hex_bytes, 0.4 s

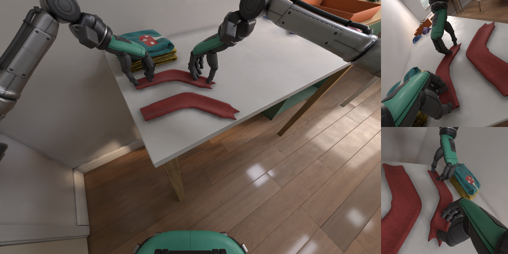R 39 267 401, 1 100 -1, -86 1 51, 30, tips 15 25 124, 21 69 125, 4 69 125, -12 70 122, -28 72 109. L -159 268 394, 1 100 1, -83 1 -55, 30, tips 15 -24 124, 21 -69 125, 4 -70 125, -12 -70 121, -28 -72 109. Base. Head 0 32. Camera 1087, 0 80 59, 100 0 0

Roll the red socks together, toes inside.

8077FE83C800800800B0F8008008008008008008008008008008008008008008007F67FB83F800800800AF3800800800800800800800800800800800800800800800800800800800800
